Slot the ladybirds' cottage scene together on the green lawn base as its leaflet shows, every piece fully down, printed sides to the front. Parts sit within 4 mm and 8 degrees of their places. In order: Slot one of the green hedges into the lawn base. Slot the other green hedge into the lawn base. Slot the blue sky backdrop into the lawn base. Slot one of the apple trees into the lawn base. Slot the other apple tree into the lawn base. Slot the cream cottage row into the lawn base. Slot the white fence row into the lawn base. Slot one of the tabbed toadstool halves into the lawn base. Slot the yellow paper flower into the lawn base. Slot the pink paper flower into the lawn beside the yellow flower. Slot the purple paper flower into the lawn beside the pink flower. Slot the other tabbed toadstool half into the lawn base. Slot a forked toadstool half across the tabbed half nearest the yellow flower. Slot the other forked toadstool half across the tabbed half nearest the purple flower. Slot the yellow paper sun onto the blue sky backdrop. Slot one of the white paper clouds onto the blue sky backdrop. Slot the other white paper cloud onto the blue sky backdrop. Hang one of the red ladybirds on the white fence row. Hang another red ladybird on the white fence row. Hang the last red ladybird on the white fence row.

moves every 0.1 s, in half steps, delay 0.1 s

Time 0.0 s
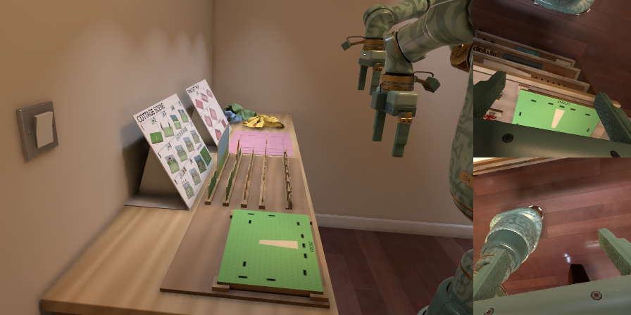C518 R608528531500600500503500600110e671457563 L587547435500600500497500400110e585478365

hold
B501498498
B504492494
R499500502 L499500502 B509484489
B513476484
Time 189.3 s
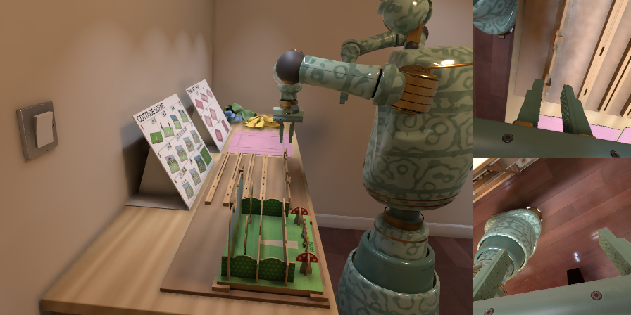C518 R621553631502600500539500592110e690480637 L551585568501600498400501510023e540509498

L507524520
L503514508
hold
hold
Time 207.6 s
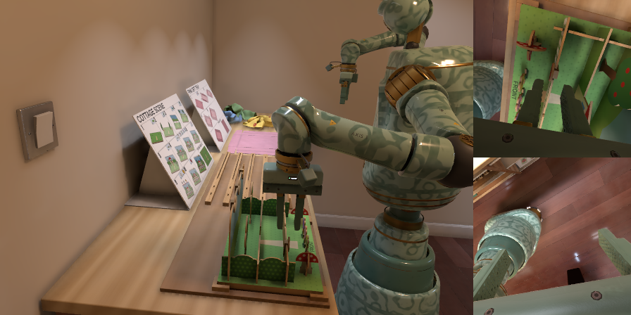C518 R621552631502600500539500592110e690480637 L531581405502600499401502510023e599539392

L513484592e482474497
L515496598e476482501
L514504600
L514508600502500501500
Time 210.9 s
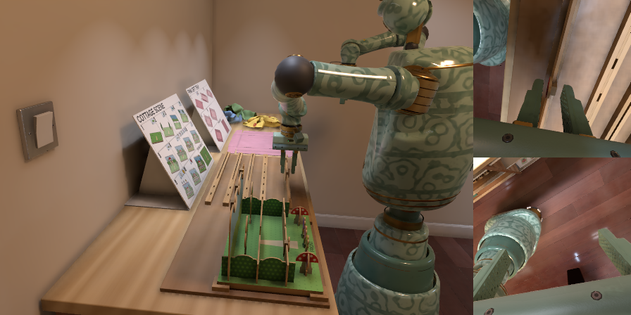C518 R621552631502600499539500592110e690480637 L547596515501600500400501510023e534511451

hold
hold
hold
L500500500500500500477
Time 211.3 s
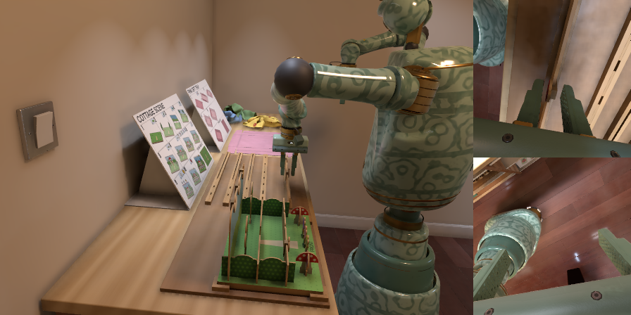C518 R621552631502600499539500592110e690480637 L547597515501600500400501510023e534512451

hold
hold
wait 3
L502486501
L502472501
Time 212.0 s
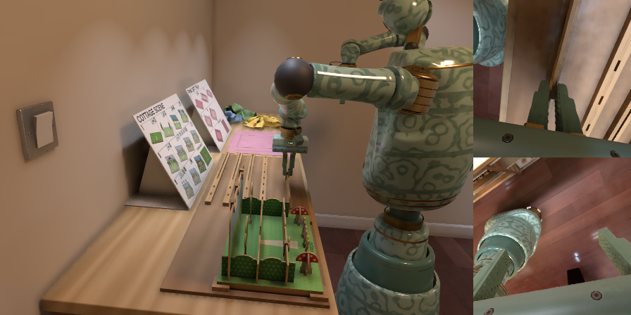C518 R621552631502600499539500592110e690480637 L547597515501600500400501510009e534512451

L500454500
L500438496
L499432482
L496438463
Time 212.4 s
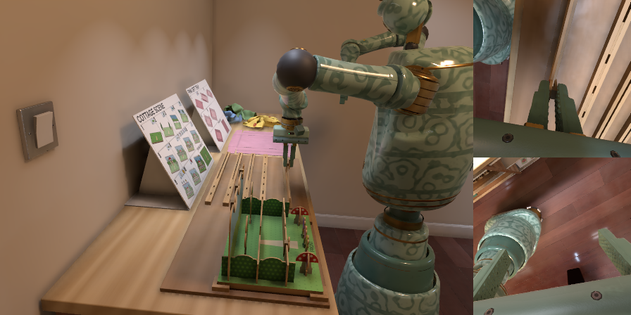C518 R621552631502600499539500592110e690480637 L546587515501600500400501510009e535505449

L490450437
L487462414
L486474400
L485484398
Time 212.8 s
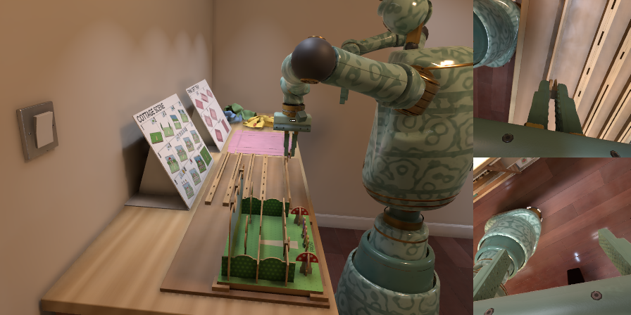C518 R621553631502600499539500592110e690480637 L545576502501600500401501510009e542501433

L485490398e566520407
L484492395
L487494394
L487494394
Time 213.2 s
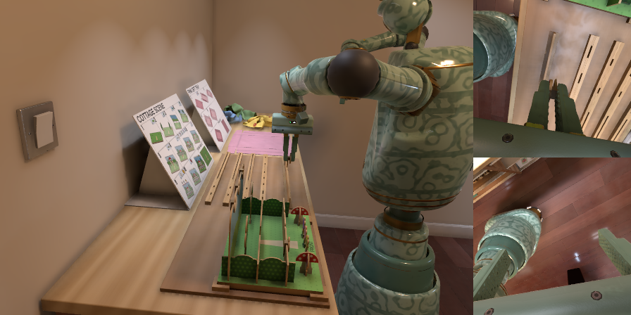C518 R621552631502600499539500592110e690480637 L541573480501600501401501510009e557506410

L486494396
L484494395
L486494396
L486494396
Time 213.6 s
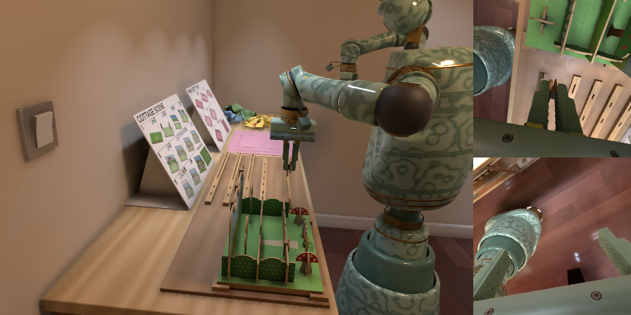C518 R621552631502600499539500592110e690480637 L538571457501600501401501510009e576519396

L484496395
L485502398497500501500
L487512399e549538493
L489522404e540540498
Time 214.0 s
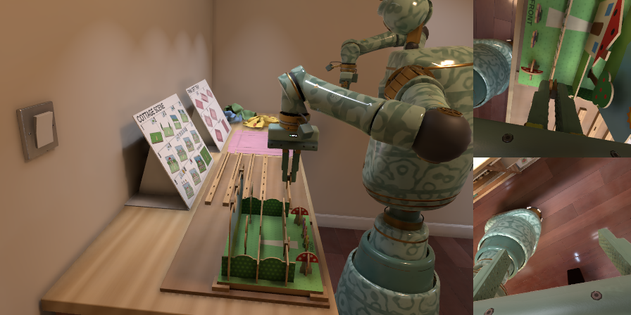C518 R621552631502600499539500592110e690480637 L534571435500600501401500510009e590528391

L489538428e528534501
L494548454
L497540477
L501528492497500501500
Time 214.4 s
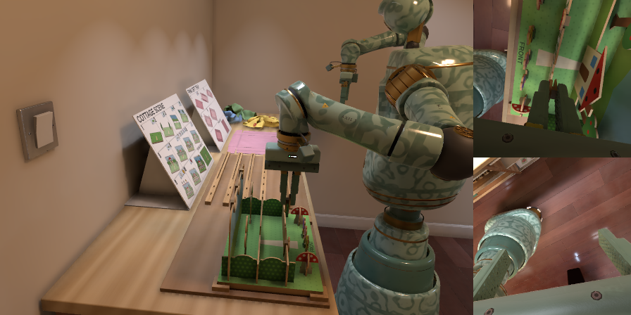C518 R621552631502600499539500592110e690480638 L532578420501600500401501510009e597536391

L501516498
hold
hold
hold
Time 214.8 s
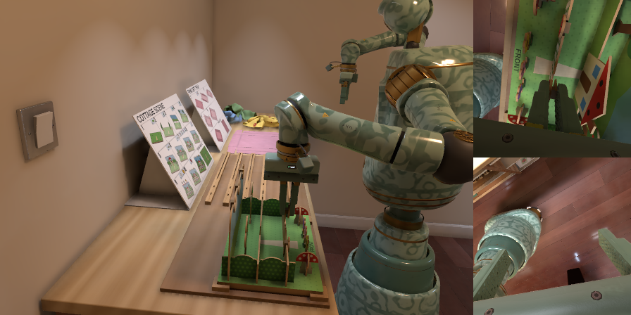C518 R621552631502600499539500592110e690480638 L532582419500600499401500510009e597537392

L503512499
L503524499499500502500e507518503
L501524498
L500518500
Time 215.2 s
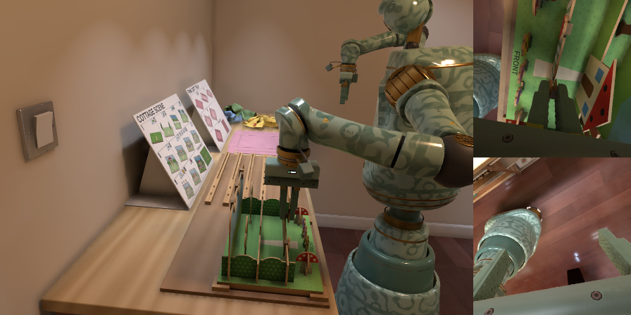C518 R621553631502600499539500592110e690480638 L532586419500600499401500510009e598539392

L500514500
L502514501
L500514500
L500514500
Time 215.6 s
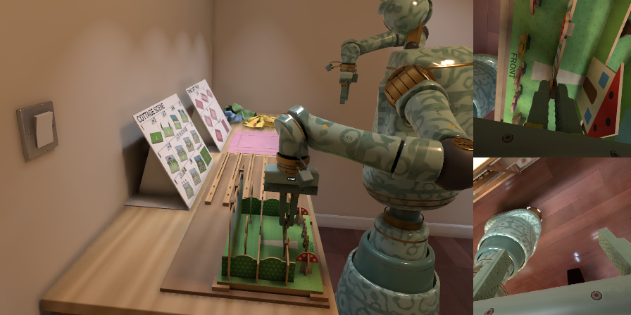C518 R621552631502600500539500592110e690480637 L532589419499600499401499510009e599540392

L500514500501500498500e494492499
L500510500500500496500e491480496
L501506498500500496500
hold
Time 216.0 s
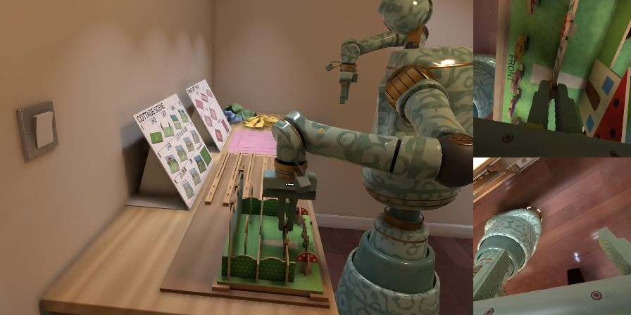C518 R621552631502600499539500592110e690480638 L532592419502600499401502510009e598539392

hold
hold
L500500500500500500514
hold
hold
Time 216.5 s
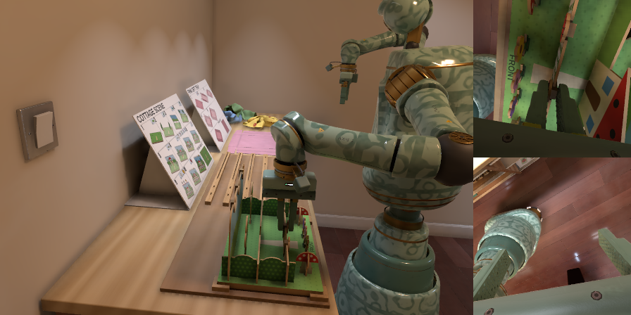C518 R621553631502600499539500592110e690480638 L532592419502600499401502510023e597538392

hold
hold
hold
L500488500
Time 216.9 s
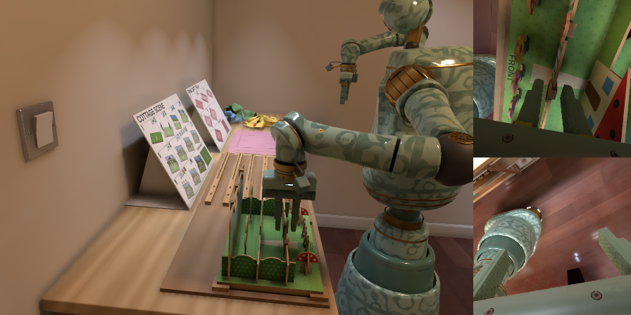C518 R621552631502600499539500592110e690480638 L532592419502600499401502510023e597538392

L500472500e498478495
L502456505
L502444516
L505448539
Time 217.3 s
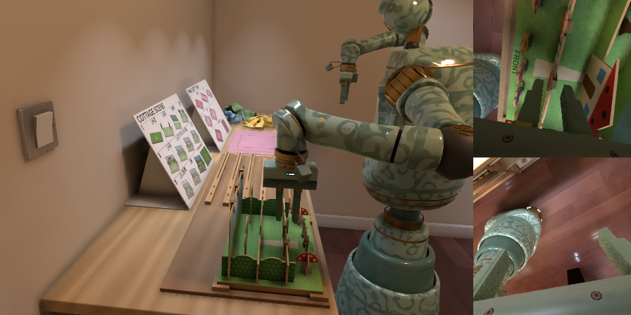C518 R621552631502600500539500592110e690480638 L532584420502600499401502510023e597535391

L509458565
L511472585
L512488599e447474512
L513498606
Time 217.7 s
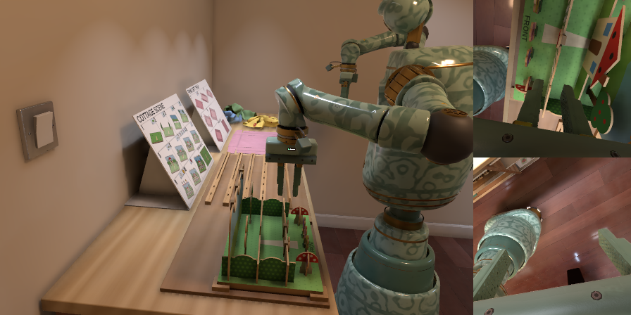C518 R621552631502600500539500592110e690480638 L534577435502600498401502510023e591528391

L513502606
L514508604
L514508604502500501500
L513508606
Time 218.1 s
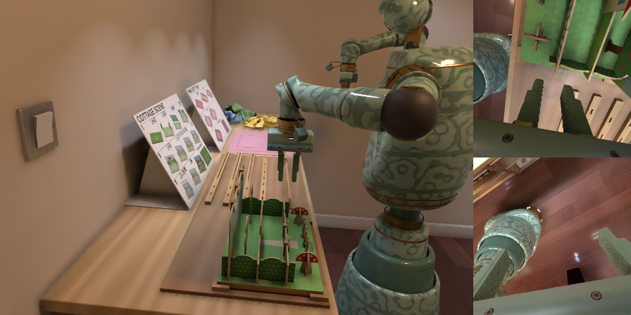C518 R621552631502600500539500592110e690480638 L537578458502600498401502510023e576519396

L513508606
L515508607
L513508606
L513508606
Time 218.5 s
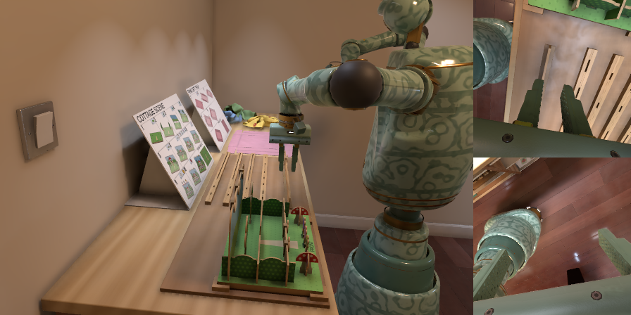C518 R621552631502600500539500592110e690480638 L541579481502600498401502510023e556510411

L513506608
L513506608
L513508606504500502500
L513508606
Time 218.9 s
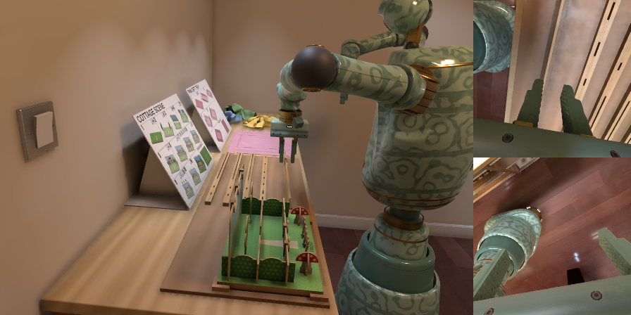C518 R621552631502600500539500592110e690480638 L543581504502600498401502510023e541505433

L513506606
L514508604
L515508607
L513510606
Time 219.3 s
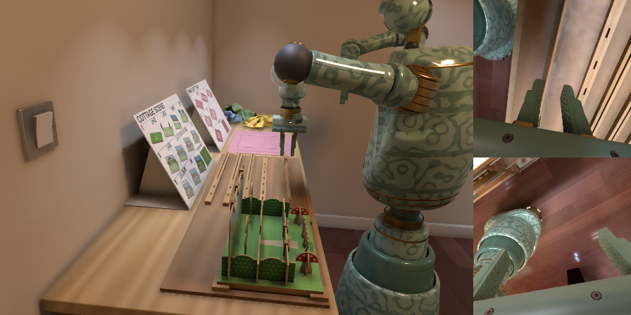C518 R621552631502600500539500592110e690480638 L547583527501600499401501510023e534504458

L511512601501500503500
L510514589
L508514573
L504516547
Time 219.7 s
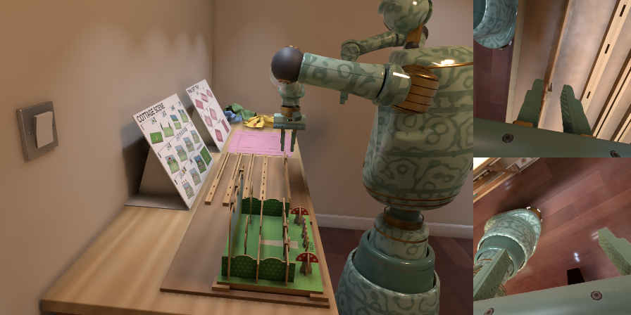C518 R621553631502600500539500592110e690480638 L549586548501600498401501510023e535506481

L502516525
L500508511
hold
L498500499502500501500
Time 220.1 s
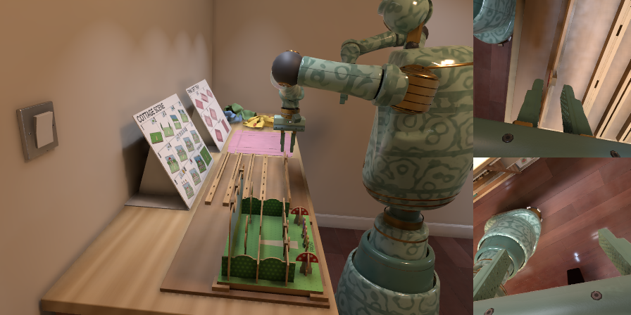C518 R621552631502600500539500592110e690480638 L550589553500600499401501510023e536509488

hold
L500500500
L500506500
L500516500502500501500
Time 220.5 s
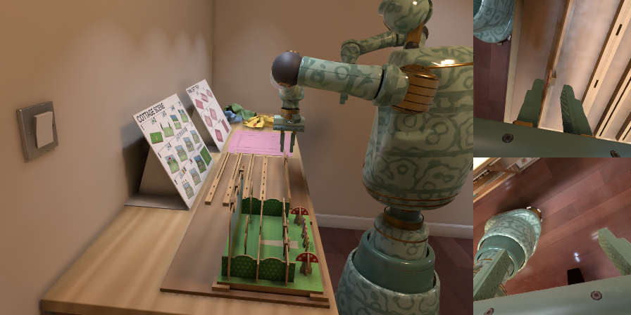C518 R621552631502600499539500592110e690480638 L550589553500600499401500510023e536509487

L501526498
L501532498
L500528500
L500518500
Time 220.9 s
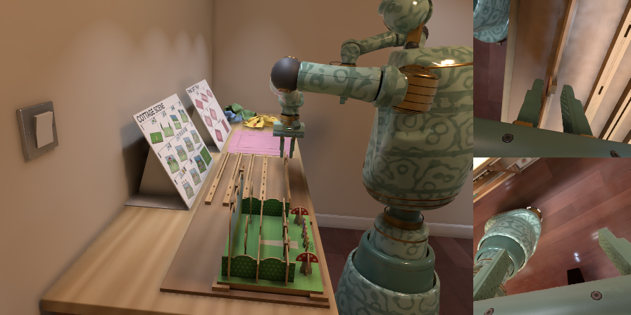C518 R621552631502600499539500592110e690480638 L550595553500600500401500510023e535513488

L500510500
hold
hold
hold
L501498498500500500477
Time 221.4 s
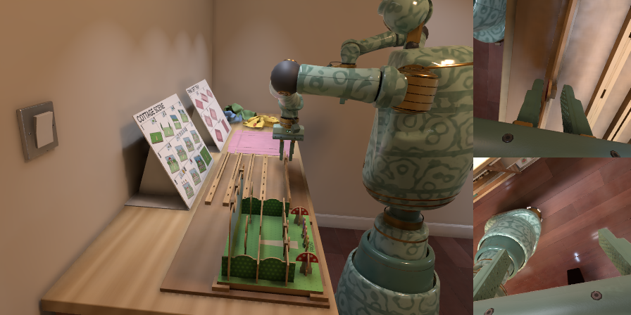C518 R621552631502600499539500592110e690480638 L550597553500600500401500510023e535515488

hold
hold
hold
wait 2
L500488500
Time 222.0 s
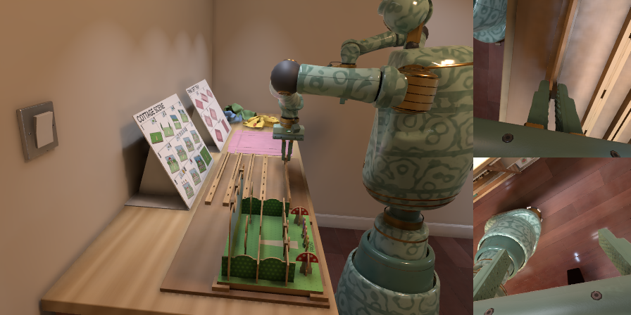C518 R621552631502600499539500592110e690480638 L550597553500600500401500510009e535515488

L500472500
L500452500
L500440496e503452493
L501436483
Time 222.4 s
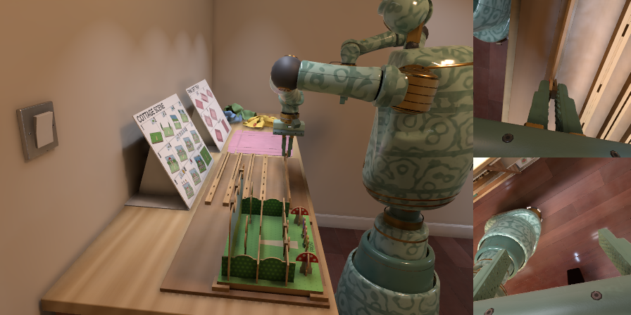C518 R621552631502600499539500592110e690480638 L550591553500600500401500510009e535511487

L497440466
L493450440
L489462419
L486474405
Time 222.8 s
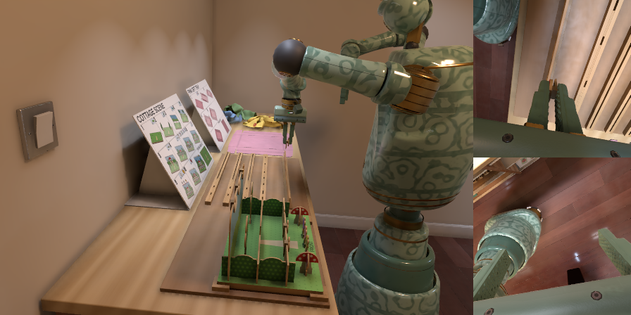C518 R621553631502600499539500592110e690480638 L549578545500600500401499510009e535501478

L486484400
L486490400
L487494399
L487494399
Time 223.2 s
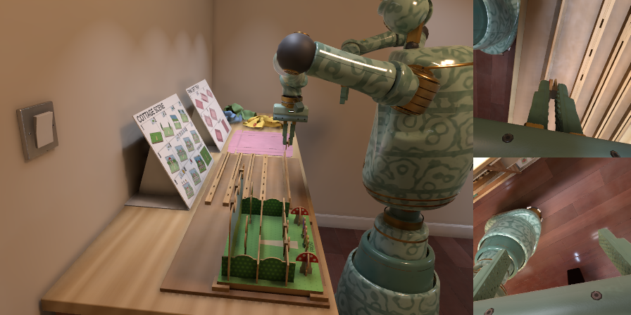C518 R621552631502600499539500592110e690480638 L546574524500600501401500510009e536498455

L487494399
L488496397
L488496397
L485494398
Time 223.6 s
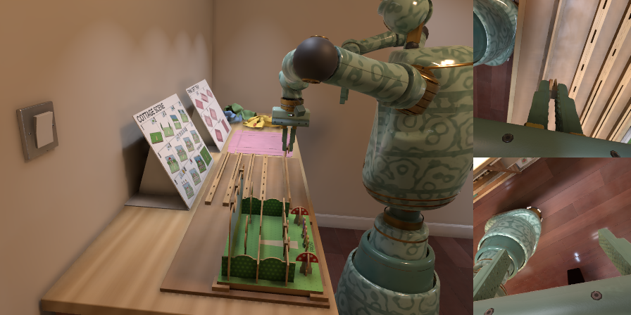C518 R621552631502600499539500592110e690480638 L543573502500600501401500510009e543501431

L485496398
L488496397
L488494397
L487494399
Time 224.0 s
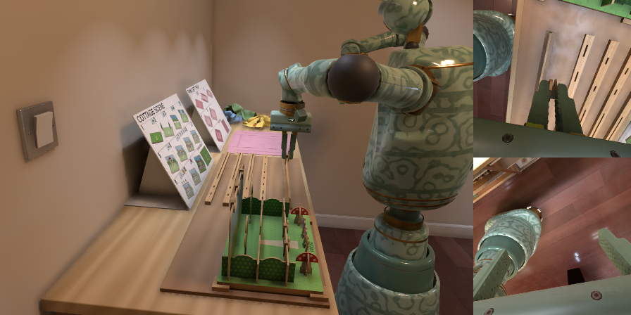C518 R621552631502600499539500592110e690480638 L540571480500600501401500510009e557508410

L487496399
L488498397
L487504394
L487514399
